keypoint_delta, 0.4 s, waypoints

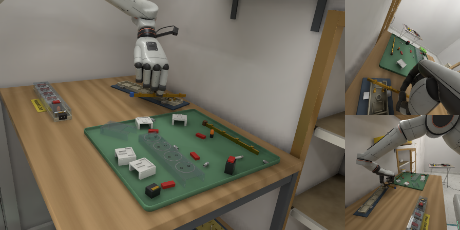R -31 324 941, 1 100 0, 28 -1 -96, 0, tips 24 56 154, 26 75 157, 10 64 89, -15 61 80, -31 59 72. Camera 365, 3 38 92, 100 -8 0

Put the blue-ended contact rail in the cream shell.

R483500546485499502513500510t501507497i501493496m500499501r500500499l501500500
